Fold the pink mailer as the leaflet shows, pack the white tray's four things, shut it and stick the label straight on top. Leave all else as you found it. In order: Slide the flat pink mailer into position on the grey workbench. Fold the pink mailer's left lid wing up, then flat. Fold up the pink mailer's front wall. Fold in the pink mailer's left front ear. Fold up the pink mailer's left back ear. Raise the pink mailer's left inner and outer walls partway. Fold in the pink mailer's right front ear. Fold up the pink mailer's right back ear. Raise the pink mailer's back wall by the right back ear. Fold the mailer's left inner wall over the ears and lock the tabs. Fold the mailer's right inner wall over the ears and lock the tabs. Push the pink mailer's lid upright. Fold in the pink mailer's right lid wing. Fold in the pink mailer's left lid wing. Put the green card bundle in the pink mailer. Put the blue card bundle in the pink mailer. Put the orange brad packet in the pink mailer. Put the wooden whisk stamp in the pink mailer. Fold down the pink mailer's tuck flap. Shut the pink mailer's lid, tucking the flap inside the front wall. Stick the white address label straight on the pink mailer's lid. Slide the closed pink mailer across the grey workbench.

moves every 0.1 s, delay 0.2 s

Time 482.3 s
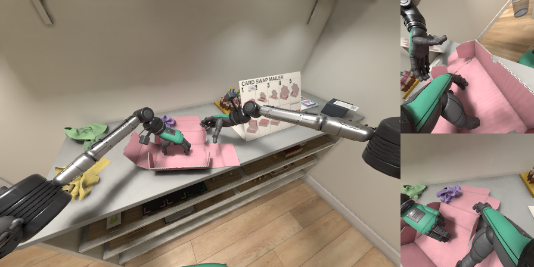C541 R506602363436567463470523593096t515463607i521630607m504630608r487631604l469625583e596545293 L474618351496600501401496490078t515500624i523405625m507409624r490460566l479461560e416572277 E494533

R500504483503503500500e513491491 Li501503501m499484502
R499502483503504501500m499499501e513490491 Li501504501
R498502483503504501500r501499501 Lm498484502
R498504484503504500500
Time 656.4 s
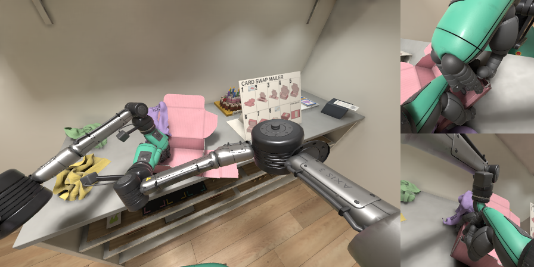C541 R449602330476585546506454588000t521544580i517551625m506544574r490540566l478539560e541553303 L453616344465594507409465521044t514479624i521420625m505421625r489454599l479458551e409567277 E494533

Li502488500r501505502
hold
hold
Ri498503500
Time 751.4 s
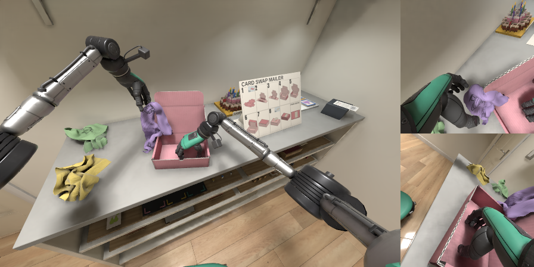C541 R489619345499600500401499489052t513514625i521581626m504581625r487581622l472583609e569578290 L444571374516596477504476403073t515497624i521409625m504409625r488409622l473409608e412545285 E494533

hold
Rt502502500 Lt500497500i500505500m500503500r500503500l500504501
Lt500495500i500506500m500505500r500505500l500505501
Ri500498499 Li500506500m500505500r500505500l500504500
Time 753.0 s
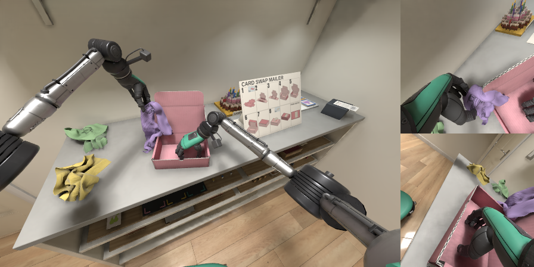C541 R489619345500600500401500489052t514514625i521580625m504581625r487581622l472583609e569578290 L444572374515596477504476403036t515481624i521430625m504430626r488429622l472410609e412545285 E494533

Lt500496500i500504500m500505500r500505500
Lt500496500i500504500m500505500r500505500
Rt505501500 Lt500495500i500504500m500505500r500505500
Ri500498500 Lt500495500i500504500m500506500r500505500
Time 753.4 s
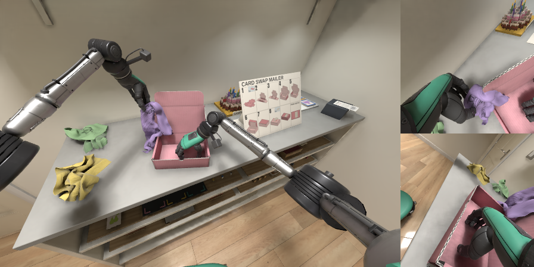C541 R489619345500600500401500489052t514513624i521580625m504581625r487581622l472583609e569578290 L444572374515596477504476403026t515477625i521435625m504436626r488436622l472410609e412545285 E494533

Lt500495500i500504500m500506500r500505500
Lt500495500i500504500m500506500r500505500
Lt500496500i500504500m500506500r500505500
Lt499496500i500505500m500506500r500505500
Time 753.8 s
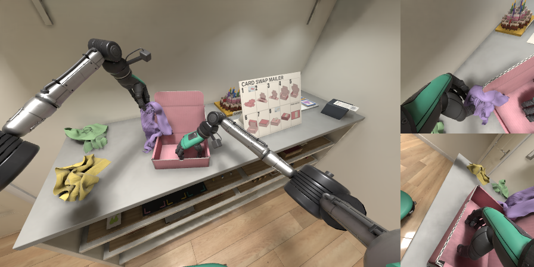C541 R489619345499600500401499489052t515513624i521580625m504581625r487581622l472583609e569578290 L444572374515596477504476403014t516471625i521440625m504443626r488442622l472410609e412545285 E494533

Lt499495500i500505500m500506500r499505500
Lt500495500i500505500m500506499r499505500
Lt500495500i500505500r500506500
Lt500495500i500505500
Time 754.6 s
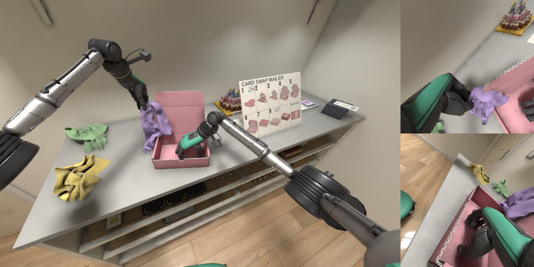C541 R489619345500600500401500489052t515514625i521580625m504581625r487581622l472583609e569578290 L444572374515596477504476403000t515464626i521449626m504450627r488453622l472410609e412545285 E494533

L501494497504499500500t504468486i498519492m501512494
Rt505501500i499499500 L501489493507499500500t504467485i499518492l500501500
L503490489509499501500l500502501e478505486
L504495485509498501500
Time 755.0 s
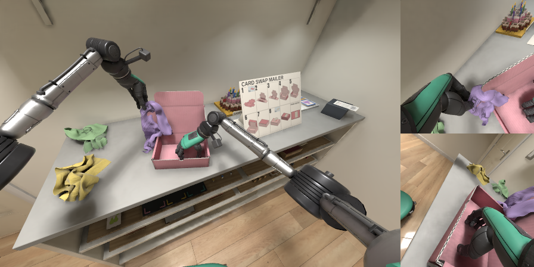C541 R489619345499600500401499489052t515514625i521580626m504581625r487581622l472583609e569578290 L444569373516597483505482402000t515464626i520451625m506450627r488453622l472411609e408546283 E494533

L506498483509498501500
Ri499499499 L505498485508499500500l501499500
L503500492505500500500
Rt506501500
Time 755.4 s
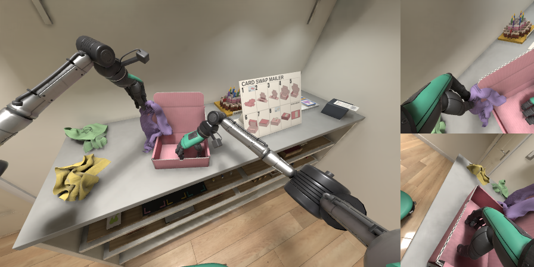C541 R489619345499600500401499489052t515514624i521580626m504581625r487581622l472583609e569578290 L446567366514599497508496400000t515464626i520451625m506450627r488453622l472412610e399549276 E494533

L501501501499500500500
hold
hold
Ri500499501 L500501502
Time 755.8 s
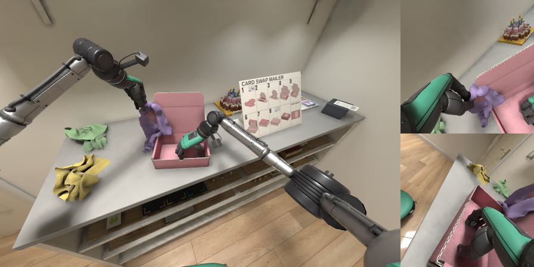C541 R489619345500600501401500489052t515514624i520580625m504581625r487581622l472583609e569578290 L447567365514599498508497400000t515464626i520451625m507450627r488453622l473412610e398550275 E494533

Rm500500501
L500501501
L504502496503500503500
L510503490507499506500
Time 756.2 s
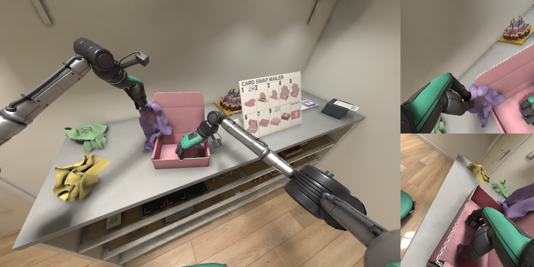C541 R489619345499600500401499489052t516513624i521580625m504581625r487581622l472583609e569578290 L447567365514599498508497400000t515464626i520451625m507450627r488453622l473412610e399550275 E494533

L515504486509499507500
Rt504501501i500501500 L517505486508499507500
L518506488507500506500
L520508489507500506500
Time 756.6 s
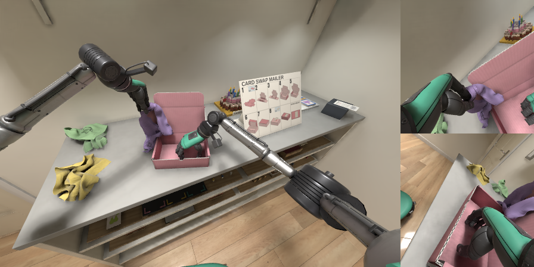C541 R489619345499600501401499489052t516513624i521579625m504580625r487581622l472583609e569578290 L451568361505599509509509401000t515464626i520451625m506451627r488453622l473412610e396551273 E494533

Rt504501500 L521510490506501505500
Rt504502500m500501500 L522512492505501505500
L522513494504501505500
Rt504503500i500503501 L522514495503501506500
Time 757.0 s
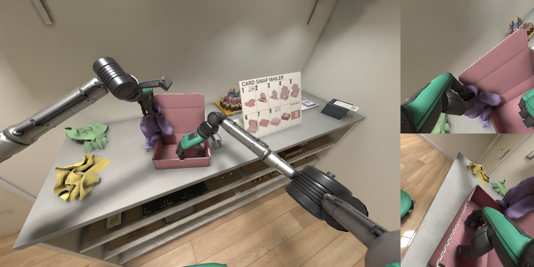C541 R490619345499600502401500490052t515512625i521578625m504580625r487581622l472583609e570578290 L457570357497598520508521403000t516464626i520449626m506452626r488453622l473412610e397554273 E494533

Ri500505501m499501500 L518512497
Rt504506500i500507501 L513510499499502501500
Rt504507500i500509501
Rt504508500i500510501m501500500
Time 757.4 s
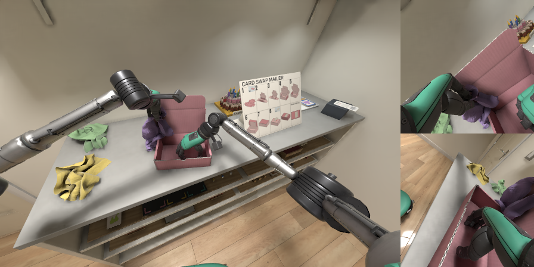C541 R490619345499600503401499490053t515509624i521575625m503580625r487581622l472583609e571579290 L461571356490596525507526404000t516464626i519449626m506453625r488453622l473412610e399555274 E494533

Rt504509500i500511501m501500500
Rt504509500i500512501
Rt504509500i500512501
Rt504510500i500513501 L507507500
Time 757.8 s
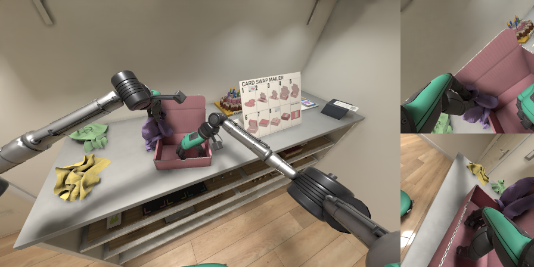C541 R490619345499600503400499490053t515510624i521576625m504581625r487581622l472583609e571579290 L461571356490596525507526404000t516464626i519449626m506453625r488453622l473412610e399555274 E494533

Ri499513500 L503506500
Rt504510500i499514500 L500504499
L499504499e495497496
R500511501t504510500 L500504500
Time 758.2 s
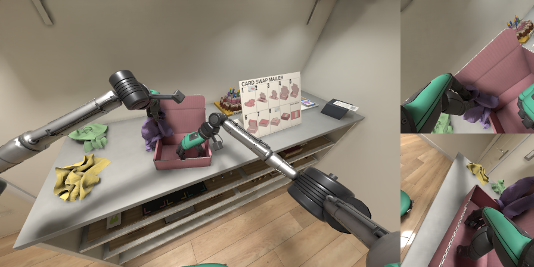C541 R490619345499600504400499490055t515512624i521583625m504581625r487581622l472583609e571579289 L460571356490596525506526404000t516464626i519449626m506452625r488453622l473412610e398554273 E494533

Rt501508500i500501500m500499500
Rt501513499i500495500m500497500 L503505500
Rt501519497i500490499m500495499
Rt501521497
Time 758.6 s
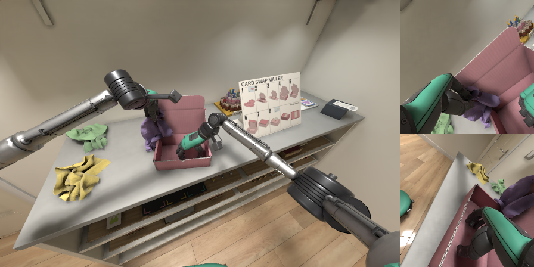C541 R490619345499600504400500491055t515511625i521584625m504579625r487581622l472583609e571579289 L458571356491596525506526404000t516464626i520449626m506452625r488453622l473412610e397554273 E494533

Rt501517498 Lt502469486i500517493m499508496r500499500
Rt501504500i500494500m500501500 L504505500t500483492i501504498m498497499r499492501l499500500
Rt500493501i500499501m500502500 L503505500t499506498i501485501m499480502r497477501l500505500
Rt500491501i500501501m500503500 Lt499519499i502474500m499474502r499473500l501511500
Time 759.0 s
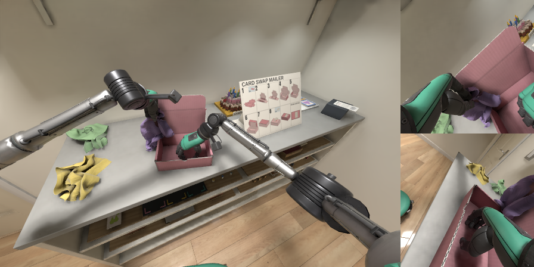C541 R489619345499600503400499490032t516528622i520576624m504576624r487581622l472583609e570579289 L459571355491596525506525403000t516464626i519449626m506452625r488451622l472413610e397554272 E494533

Rt500490502i500503501m500502501 L502501501499500499500t499524500i501475498m499474500r499480499l501506500
Rm500502501 L500488499500500497500t499516500m499482498r501491499l500498499
Rt499490502 L496476496500500494500t500505500i500495499m499492498r501495499l500498499
Ri500503501 L490471494500500492500m500499500r501497500
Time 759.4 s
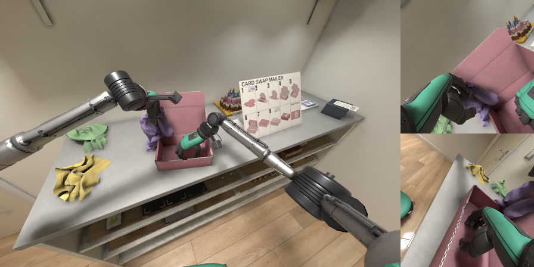C541 R489619345498600501401498489036t516526623i521576625m504579625r487581622l472583609e569578290 L459570354493597524506525403047t515484624i521422625m504422625r486424622l473420610e396553272 E494533

Rt499489501 L484471494501500490500i500501500m500503500
L473471492503500486500m500503501
Ri500504500 L466472491503500484500
L468476492503500485500
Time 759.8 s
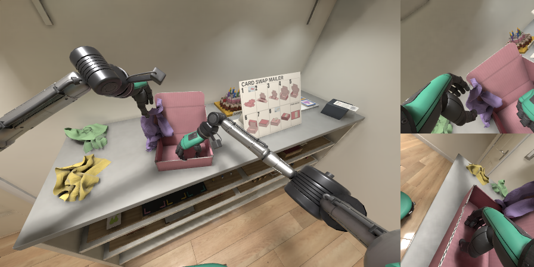C541 R489619345498600500401498489039t516523623i521576625m504579625r487581622l472583609e569578290 L453557351507596527510526404047t515484624i521422625m504422625r487422622l473420609e390551266 E494533

Rt500492501 L477482495502500489500
L489491498501500494500
hold
hold
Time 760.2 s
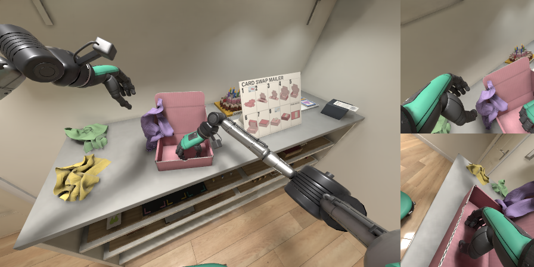C541 R489619345499600500401499489040t515522623i521576624m504579625r487581622l472583609e569578290 L444549348523593530515527405047t515484624i521422625m504422626r487421622l473420609e383550256 E494533

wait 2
L500502502
Le499497500
L500502502
hold
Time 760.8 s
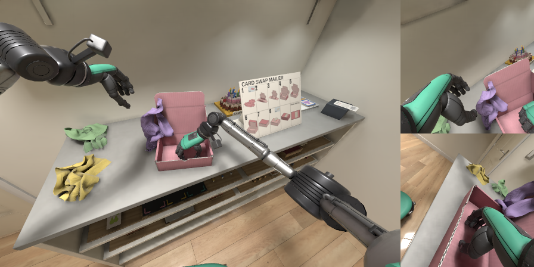C541 R489619345499600500401499489040t516522623i521576624m504579625r487581622l472583609e569578290 L444549348523593530515527405047t515484624i521422625m504423626r487421622l473420609e382549256 E494533

hold
L493505508499500495500t500504500i500497501m500496500r500496500l500496500
L484510514498500489500t500510500i500491501m500490500r500491500l500491500
L476515519497500484500t500510500i500491500m500490500r500491500l500494500
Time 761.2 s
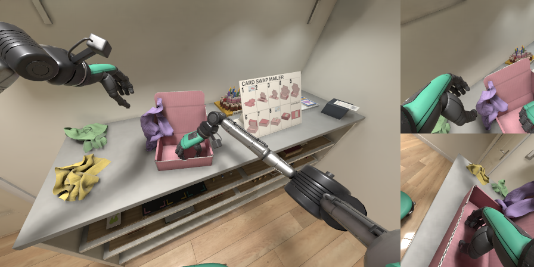C541 R489619345499600500401499489040t516522623i521576624m504579625r487581622l472583609e569578290 L444549348523593530515527405047t515484624i521422625m504422626r487421622l473419609e382549255 E494533

L473517521497500482500l501498500
L472518522497500480500l500499500
L471517523498500480500l500499500
L471517523498500481500l500498500
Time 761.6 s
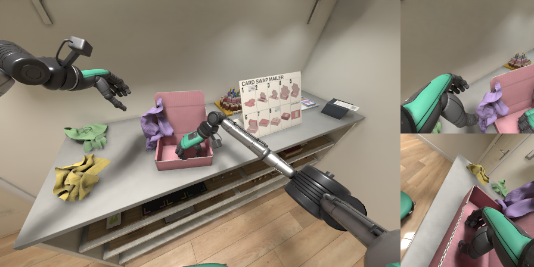C541 R489619345499600500401499489041t516521623i521576624m504579625r487581622l472583609e569578290 L435555356544586526520519404067t515494624i521412625m504412626r487412622l473412609e380552250 E494533

L472518523498500481500
L473520523497500480500
L476522524497500481500
L486527526498497485500
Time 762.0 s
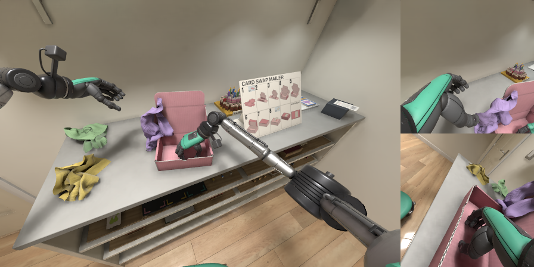C541 R489619345499600501401499489041t516521623i521577624m504579625r487581622l472583609e569578290 L424562365567571523524509403068t515495624i521412625m504412626r487412622l473411609e382557251 E494533

L498532528499495490500
L509535528499493496500
L516535526500493499500
L522531521500495500500e513509511
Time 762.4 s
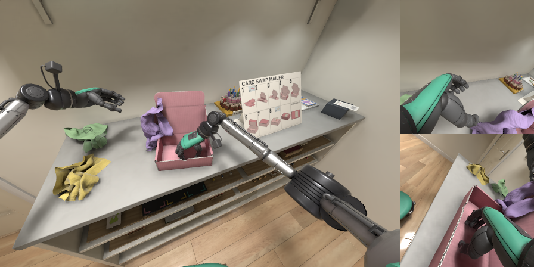C541 R489619345499600501401499489041t516521623i521576624m504579625r487581622l472583609e569578290 L420572375578557524528502404068t515495624i521412625m504412626r487412622l473411609e389564258 E494533

L525528515500498501500e512507510
L528522510500502501500
L529519505500505501500
L528515498500508500500
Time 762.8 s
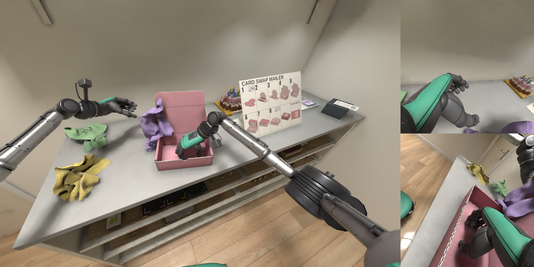C541 R489619345499600500401499489042t516521623i521576624m504579625r487581622l472583609e569578290 L428585383577557528533501406068t515495624i521412625m504412626r487412622l473412609e395567262 E494533

L523511492500509500500
L518506485500509500500
L514501480500508500500
L513498477500505500500
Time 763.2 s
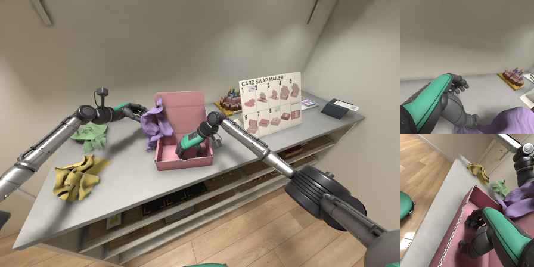C541 R489619345499600500401499489042t516521623i521577624m504579625r487581622l472583609e569578290 L439590380580557519522502403068t515495624i521412625m504412626r487412622l473412609e397571263 E494533

L513497477
L518498480
L522497484499501500500
L526497490t503507500
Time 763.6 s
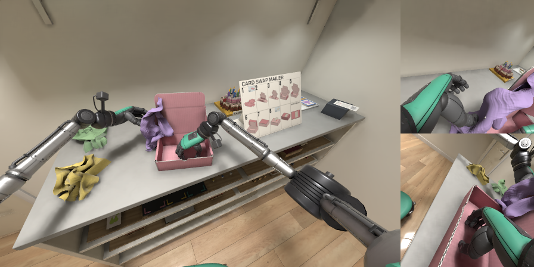C541 R489619345499600500401499489042t516521623i521576624m504579625r487581622l472583609e569578290 L444589371581557515517502401063t514490624i521412625m504412626r487412622l473412609e392571256 E494533

L527497496t506510500
L521498500t509512500e502499504
Lt513513501e500498502
L508500501t516513501
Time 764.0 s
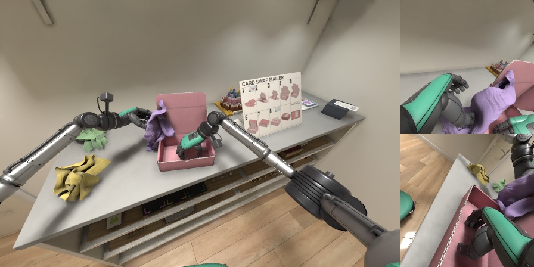C541 R490619345500600500401500489047t516514624i521576624m504577625r487581622l472583609e570578290 L452587367580558514516502401061t506488623i521412625m504412626r487412622l473412609e392571256 E494533

Lt518513501
Lt519513500
Lt520513500
Lt521513499
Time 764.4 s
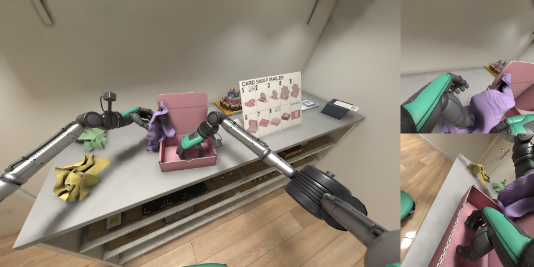C541 R490619345500600500401500489050t517511624i521575624m505577624r487581622l472583609e570578290 L453587367580558513515502401064t507491624i521412625m504412626r487412622l473411609e392570256 E494533

Lt519510499
Lt518508499
hold
L506499501t516506499
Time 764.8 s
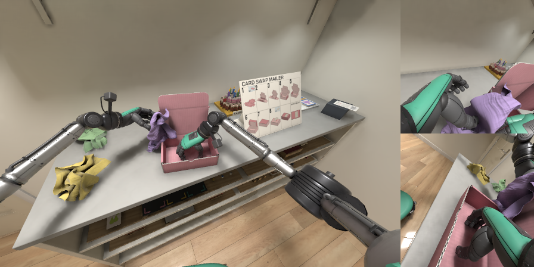C541 R490619345500600500401500489052t516509624i521576624m504577625r487581622l472583609e570578290 L453588367580558513515502401070t514497624i521412625m504412626r487412622l473411609e392571256 E494533

hold
Lt514505499
Lt512504499
Lt511503499
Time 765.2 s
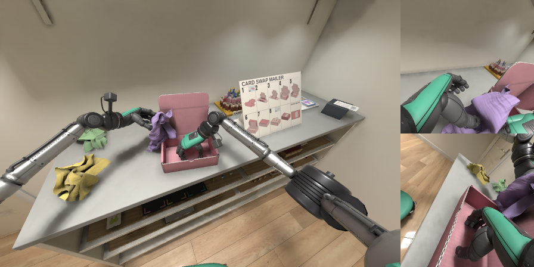C541 R490619345500600500401500489052t517509624i521576624m504577625r487581622l472583609e569578290 L453588367580558513515502401071t518498624i521412625m504412626r487412622l473411609e392571256 E494533

L500499501
L490499501t510502499
L480498500
L473496497t508503500
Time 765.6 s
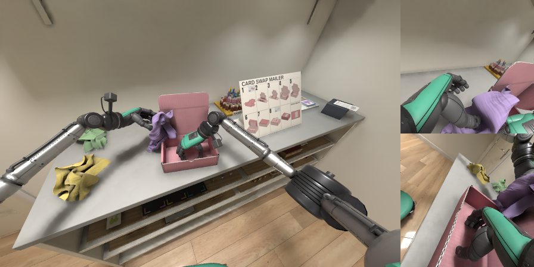C541 R490619345500600500401500489052t517509624i521576624m504577625r487581622l472583609e569578290 L452588367580558513515502401070t518497624i521412625m504412626r487412622l473411609e391571255 E494533

L470495493500499501500t504505500
L471494486502500506500t501505500
L476494480504501511500t497504500
L485496476505502515500t492499500
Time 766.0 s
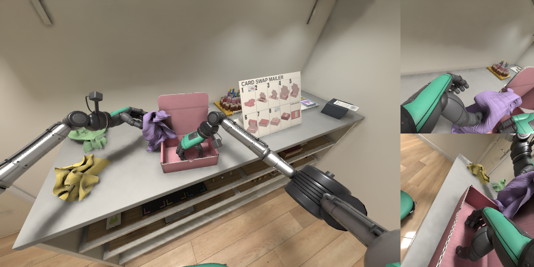C541 R490619345500600500401500489052t516510624i521576624m504578625r487581622l472583609e569578290 L441586364580559514516503401069t526496624i521412625m504412626r487412622l473411609e386568250 E494533

L493497475506503518500t491497500
L496499474506503519500t493497500
L496499475506503518500t497498500
L496500476505503517500
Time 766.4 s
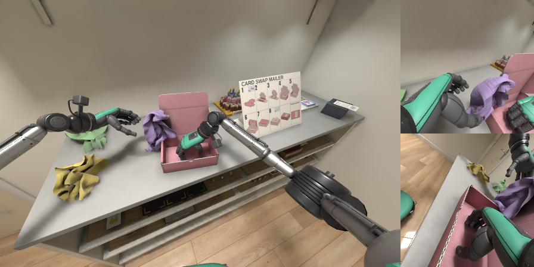C541 R490619345500600500401500489052t516510624i521576624m504578625r487581622l472583609e569578290 L435584354565574518511514402069t517496624i521412625m504412626r487412622l473411609e379561240 E494533

L497500481504503514500
L499501491
hold
L500501502
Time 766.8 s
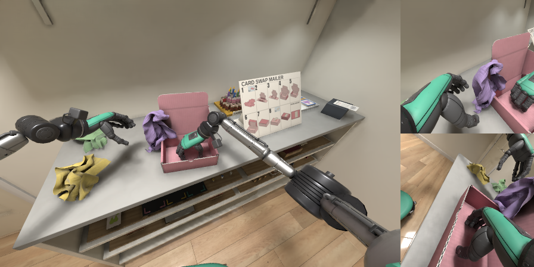C541 R490619345500600500401500489052t516510624i521576624m504578625r487581622l472583609e569578290 L433584344548585522503523403068t515495624i521412625m504412626r487412622l473411609e375555233 E494533

hold
L499500501500500500500
Lt500503501i501496501m501498500r500504499
Lt500509500i501489500m501492500r500520493l501512502
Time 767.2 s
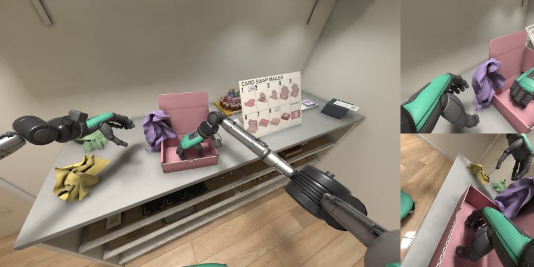C541 R490619345500600500401500489052t516510624i521576624m504578625r487581622l472583609e569578290 L433584344548585521503523403068t515495624i521412625m504412626r487412622l473411609e375555233 E494533

Lt500514499i502488500m502487500r502542474l505539493
Lt500513498i502490499m502485499r503541452l507549468
Li501493499r504522457l504532450
Lr502505474l501507461
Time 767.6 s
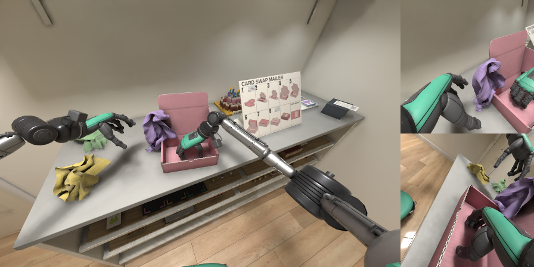C541 R490619345500600500401500489052t516510624i521576624m504578625r487581622l472583609e569578290 L433584344548585521503523403095t515508624i523398625m506399626r489455593l478454600e375555233 E494533

Lr500500492l499497482
Ll500498496
R500509500t499508500i500501501m500501500r500499500l500499500 L500504503t500491502i500503501m500505501r499500498l500500498
R500504500t499513500i500499501m500499500 L500512507498501502500t500485502i501509501m500510501
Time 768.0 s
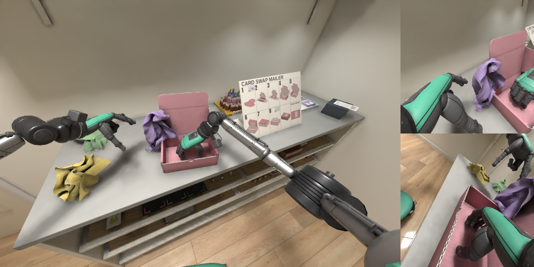C541 R490619345500600500401500489052t516510624i521576624m504578625r487581622l472583609e569578290 L433584344548585521503523403096t515512623i523396625m506394625r490460568l478461560e375555233 E494533

R501499500t499517499i500496500m500498500 L499522511496502503500t500484501i501511500m500513500
R502493499t500514499 L499532516495503504500t500489500m500511500
R507488498500499500500t500504499i500499500 L500537517494504505500t500497500i500503498m500505500e512517521
R524491497500494500500t500490501i500506501m500503501e517494499 L503535515495503504500t500499500m500505500
